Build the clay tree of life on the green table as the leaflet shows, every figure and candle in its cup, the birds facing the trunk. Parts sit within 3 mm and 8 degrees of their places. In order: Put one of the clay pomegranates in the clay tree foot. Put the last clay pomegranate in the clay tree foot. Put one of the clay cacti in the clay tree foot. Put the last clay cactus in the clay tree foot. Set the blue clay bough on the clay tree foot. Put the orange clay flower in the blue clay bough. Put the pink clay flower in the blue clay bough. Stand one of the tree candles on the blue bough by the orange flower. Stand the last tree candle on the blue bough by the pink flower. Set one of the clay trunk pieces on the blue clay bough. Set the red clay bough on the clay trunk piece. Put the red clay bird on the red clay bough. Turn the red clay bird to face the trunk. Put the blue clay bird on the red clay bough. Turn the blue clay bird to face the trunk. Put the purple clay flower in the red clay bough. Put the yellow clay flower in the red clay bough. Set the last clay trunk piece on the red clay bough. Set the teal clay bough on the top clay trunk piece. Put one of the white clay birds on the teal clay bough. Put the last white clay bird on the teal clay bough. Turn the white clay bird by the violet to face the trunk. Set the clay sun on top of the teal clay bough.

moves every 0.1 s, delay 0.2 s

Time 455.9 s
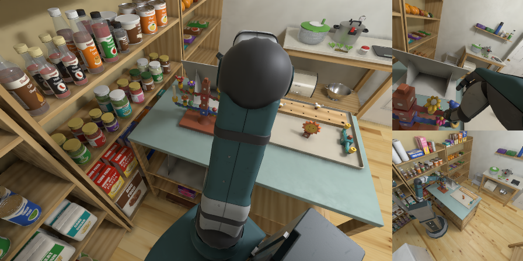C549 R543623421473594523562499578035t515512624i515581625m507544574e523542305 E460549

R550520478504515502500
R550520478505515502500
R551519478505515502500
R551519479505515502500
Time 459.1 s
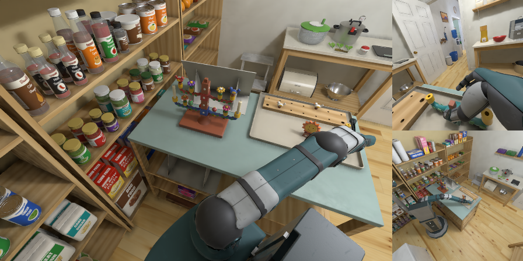C549 R699680391524561576595500470035t515512624i515581625m507544574e590608321 E460549

hold
hold
hold
R500504502502501499500t500511500i500495500
R500508503504501499500
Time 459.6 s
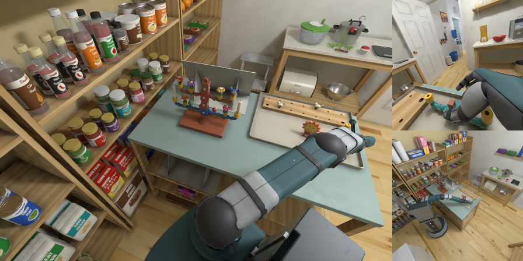C549 R699680391524561576595500470035t515512624i515581625m507544574e591609321 E460549

R501512505503501499500t500505500i500495500
R502512506t500503500i500495500
R501510505t500502500i500495500
R501506503500500500500i500497500m500500499
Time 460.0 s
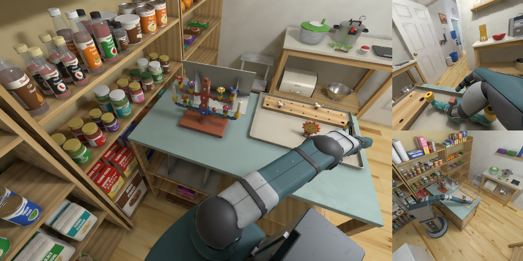C549 R700684393525558578595500469025t515520625i515576625m507544574e591613321 E460549

Rt501507499i501494499m500500497
Rt500502500i500498500m499500500
Rt500499500i499500500
Rm500500502
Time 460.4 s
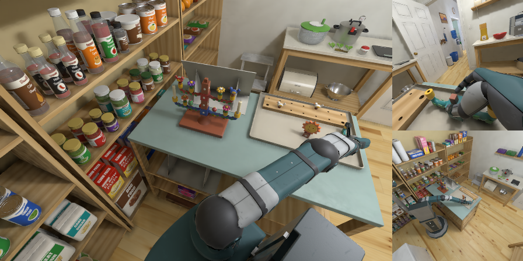C549 R700686394525558578595500470017t516524624i516570625m507544573e591617322 E460549

Rt500504500i500496500
Rt500505500
Ri500495500
Rt500505500i500495500
Ri500496500
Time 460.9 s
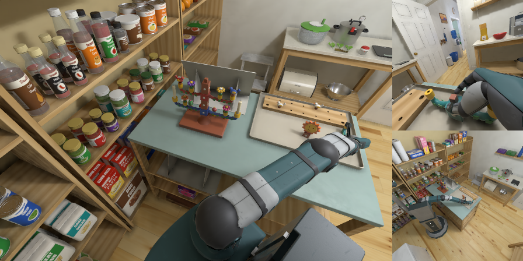C549 R700686394525558578595500470014t515527624i515568625m506544574e591617322 E460549

Rt499504500i500495500
Rt499504500i500495500
Rt499504500i500495500
Rt500499500i501495500
